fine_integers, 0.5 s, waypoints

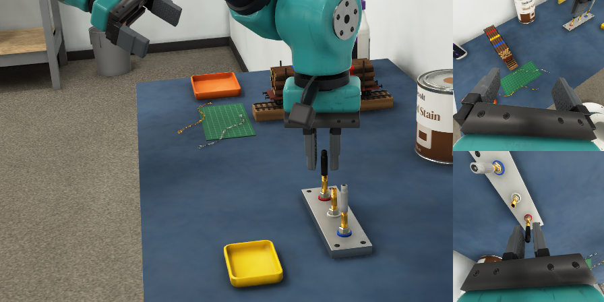R 734 -3 74, 0 0 -100, -95 32 0, 18. L 554 369 177, 75 -45 -49, -62 -73 -28, 94. Camera 483 -888 475, 13 91 -39, 98 -16 -6
73411,-260,7422,-18291,25524,-22,1813,55432,36851,17710,23807,-10985,15321,9400

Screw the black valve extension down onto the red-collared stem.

73511,-268,7302,-18262,25525,-33,0,55432,36851,17708,23808,-10985,15320,9400
